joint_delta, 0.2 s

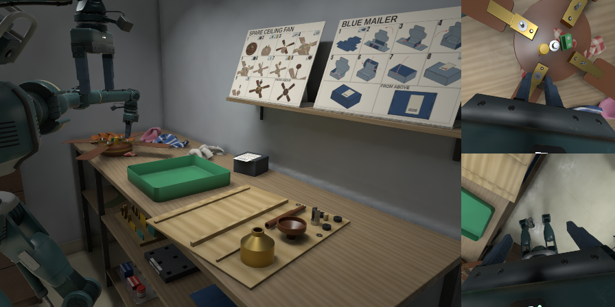R joints 150 20 -119 83 -36 97 -129, 405 -99 423, 0 0 -100, 0 -100 0, 110. L joints 92 102 -94 43 84 -95 -49, 106 797 111, -18 -3 -98, -18 98 0, 26. Torso joints 353. Base. Camera 766 -846 477, -7 96 -26, 100 7 1

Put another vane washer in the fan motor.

R500499500499500500500500 L497497544536480462566500
